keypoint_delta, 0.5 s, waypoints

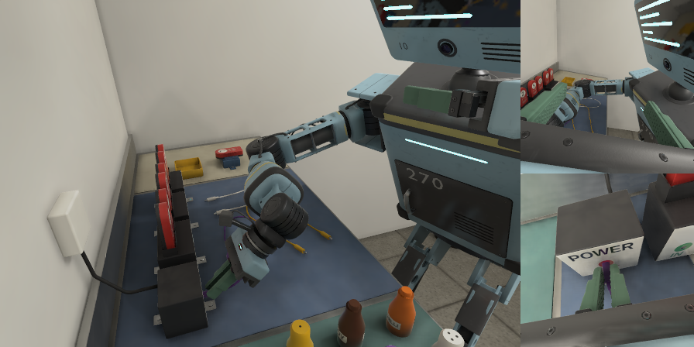R -117 481 463, -71 67 -21, -29 -1 96, 10. L 236 90 388, -28 7 96, 96 4 28, 110. Base. Camera 527, -2 44 90, 100 5 0

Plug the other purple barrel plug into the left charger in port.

R505495501507500480494500522 L500500500 B500500500
